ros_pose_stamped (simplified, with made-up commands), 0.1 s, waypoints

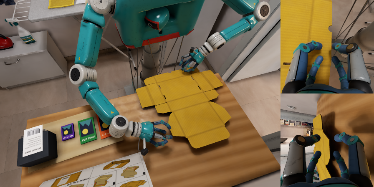R 584 -161 63, 36 87 -34, -61 -6 -79, 46, tips 0 -29 123, 29 0 123, 0 30 123, -30 0 123. L 240 108 13, 0 -70 -72, -71 -50 49, 33, tips 0 24 123, 24 0 123, 0 -23 123, -24 0 123. Base. Camera 697 -315 708, -46 15 -87, 32 95 -1
right_pose: {position: {x: 0.5837, y: -0.1608, z: 0.0628}, orientation: {x: -0.727, y: 0.379, z: 0.049, w: 0.571}}
right_gripper: {position: 0.0456}
right_thumb: {thumb_x: 0.0000, thumb_y: -0.0293, thumb_z: 0.1234}
right_index: {index_x: 0.0294, index_y: 0.0000, index_z: 0.1233}
right_middle: {middle_x: 0.0000, middle_y: 0.0296, middle_z: 0.1228}
right_ring: {ring_x: -0.0298, ring_y: 0.0000, ring_z: 0.1232}
left_pose: {position: {x: 0.2404, y: 0.1081, z: 0.0129}, orientation: {x: 0.855, y: -0.356, z: 0.145, w: 0.348}}
left_gripper: {position: 0.0331}
left_thumb: {thumb_x: 0.0000, thumb_y: 0.0236, thumb_z: 0.1231}
left_index: {index_x: 0.0238, index_y: 0.0000, index_z: 0.1232}
left_middle: {middle_x: 0.0000, middle_y: -0.0229, middle_z: 0.1233}
left_ring: {ring_x: -0.0243, ring_y: 0.0000, ring_z: 0.1231}
base: {forward: 0.0000, left: 0.0000, turn_left: 0.000}

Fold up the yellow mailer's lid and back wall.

right_pose: {position: {x: 0.5936, y: -0.1478, z: 0.0467}, orientation: {x: -0.715, y: 0.384, z: 0.094, w: 0.576}}
right_gripper: {position: 0.0436}
right_thumb: {thumb_x: 0.0000, thumb_y: -0.0283, thumb_z: 0.1234}
right_index: {index_x: 0.0284, index_y: 0.0000, index_z: 0.1233}
right_middle: {middle_x: 0.0000, middle_y: 0.0286, middle_z: 0.1228}
right_ring: {ring_x: -0.0288, ring_y: 0.0000, ring_z: 0.1232}
left_pose: {position: {x: 0.2406, y: 0.1082, z: 0.0125}, orientation: {x: 0.855, y: -0.357, z: 0.145, w: 0.348}}
left_gripper: {position: 0.0357}
left_thumb: {thumb_x: 0.0000, thumb_y: 0.0238, thumb_z: 0.1237}
left_index: {index_x: 0.0241, index_y: 0.0000, index_z: 0.1235}
left_middle: {middle_x: 0.0000, middle_y: -0.0249, middle_z: 0.1239}
left_ring: {ring_x: -0.0250, ring_y: 0.0000, ring_z: 0.1234}
base: {forward: 0.0004, left: 0.0000, turn_left: -0.001}
